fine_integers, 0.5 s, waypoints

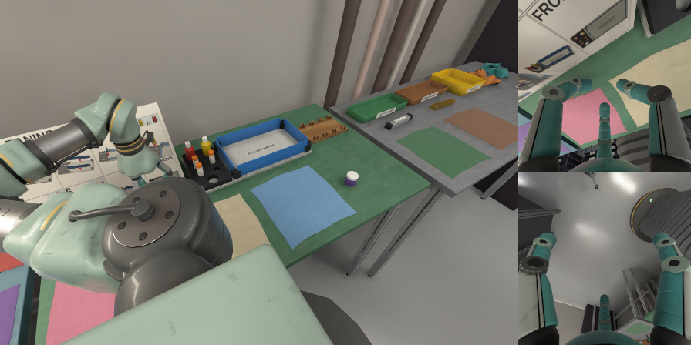R 264 -537 341, 0 0 -100, 0 100 0, 142, tips 0 -82 147, 71 41 147, -71 41 147. L 1 594 118, 1 0 -100, 100 1 1, 42, tips 0 29 146, 25 -14 147, -25 -14 146. Base. Head 62 45. Camera 60 72 618, 33 62 -71, 88 -47 0
26387,-53672,34084,-2,-31402,-1,14210,0,-8183,14668,7072,4082,14673,-7071,4081,14674,149,59409,11814,22109,22237,71,4171,0,2857,14638,2519,-1442,14675,-2518,-1432,14644,0,0,0,10812,7838

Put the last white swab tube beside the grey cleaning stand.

26436,-53653,34096,1,-31401,4,14210,0,-8180,14669,7068,4079,14675,-7068,4079,14675,-8052,59995,10294,22119,22267,70,4162,0,2866,14637,2559,-1422,14670,-2491,-1403,14639,3,4,2,10803,7838
